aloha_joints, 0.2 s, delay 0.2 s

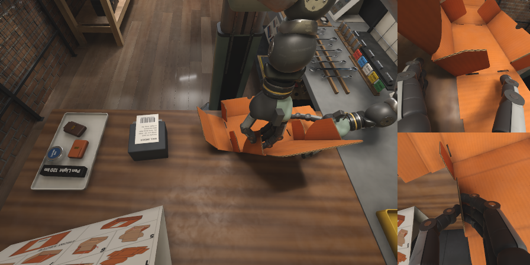R joints 113 20 -115 100 -68 4 82, 581 -90 181, 23 -1 -97, 6 100 0, 0, tips 0 -12 143, 23 1 146, 0 2 146, -23 3 146. L joints 44 53 -65 90 -51 29 116, 488 128 31, -4 -86 -51, -100 5 1, 126, tips 0 79 142, 23 -78 145, 0 -78 144, -23 -78 144. Torso joints 785. Base. Camera 814 -270 612, -52 4 -86, 6 100 2
[0.769, 0.926, -1.134, 1.567, -0.893, 0.512, 2.019, 1.00, 0.000, 0.079, 0.142, 0.023, -0.078, 0.145, 0.000, -0.078, 0.144, -0.023, -0.078, 0.144, 1.964, 0.355, -2.010, 1.740, -1.182, 0.078, 1.429, 0.00, 0.000, -0.012, 0.143, 0.023, 0.001, 0.146, 0.000, 0.002, 0.146, -0.023, 0.003, 0.146, 0.785, 0.000, 0.000, 0.000]

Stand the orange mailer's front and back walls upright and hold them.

[0.769, 0.926, -1.135, 1.565, -0.893, 0.512, 2.019, 1.00, 0.000, 0.079, 0.143, 0.023, -0.078, 0.145, 0.000, -0.078, 0.145, -0.023, -0.079, 0.145, 1.978, 0.375, -2.003, 1.845, -1.182, -0.017, 1.508, 0.00, 0.000, -0.013, 0.143, 0.023, 0.002, 0.146, 0.000, 0.003, 0.146, -0.023, 0.004, 0.146, 0.785, 0.000, 0.000, 0.000]
